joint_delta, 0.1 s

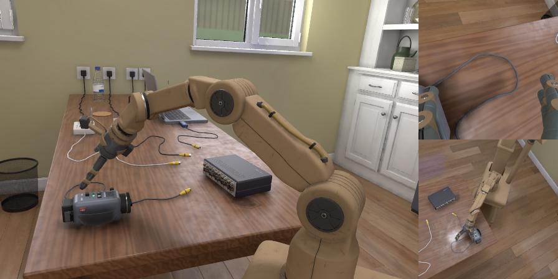R joints 9 47 62 4 34 34, 604 -61 95, 67 0 -75, 38 -86 33, 106, tips 0 -63 122, 10 62 123, -10 62 123. Torso joints 249. Camera 63 483 402, 38 -88 -30, -91 -41 6

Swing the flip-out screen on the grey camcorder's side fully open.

R500505513513478498500i500500500m500500500
